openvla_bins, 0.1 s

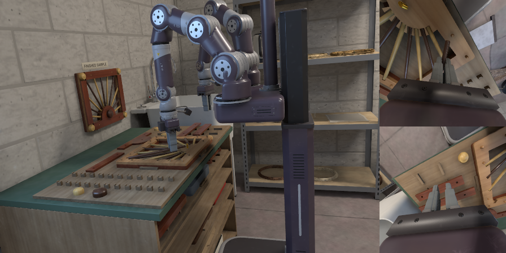R 94 -96 1619, 11 97 21, -56 24 -80, 17. L -68 85 1234, 11 97 22, 36 17 -92, 8. Base. Camera 435, -10 -97 -22

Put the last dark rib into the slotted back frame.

128 128 128 128 128 128 47 127 123 149 131 159 135 1 128 128 128
